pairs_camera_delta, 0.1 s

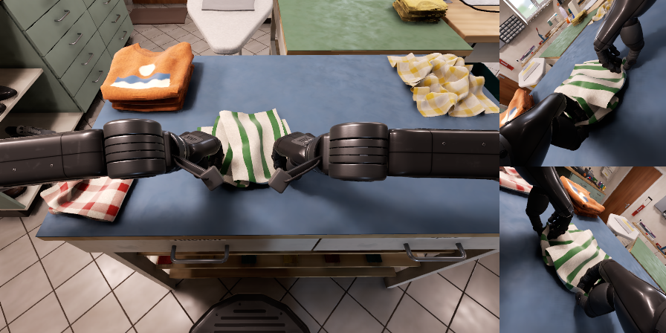R 77 17 516, -1 55 83, -44 -75 49, 4, tips 16 41 121, 21 58 124, 4 62 124, -12 58 122, -28 60 110. L -86 14 518, 1 56 83, -44 75 -50, 3, tips 16 -42 121, 21 -59 124, 4 -61 124, -13 -58 122, -28 -61 109. Base. Head 0 49. Camera 1305, 0 -58 -81

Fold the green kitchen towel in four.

R: position x=+0 y=+2 z=+1 rotation rx=-0.4 ry=+0.1 rz=+0.0 grip=-4 thumb thumb_x=+0 thumb_y=+2 thumb_z=-1 index index_x=+0 index_y=-2 index_z=+0 middle middle_x=+0 middle_y=-1 middle_z=+0 ring ring_x=+0 ring_y=+0 ring_z=+0 little little_x=+0 little_y=+0 little_z=+0 | L: position x=-1 y=+3 z=+1 rotation rx=-0.4 ry=-0.1 rz=+0.0 grip=-2 thumb thumb_x=+0 thumb_y=-2 thumb_z=-1 index index_x=+0 index_y=+2 index_z=-1 middle middle_x=+0 middle_y=+1 middle_z=+0 ring ring_x=+0 ring_y=+0 ring_z=+0 little little_x=+0 little_y=+1 little_z=+0 | base forward=+0 left=+0 turn_left=+0.0 | head pan=+0.0 tilt=-0.1
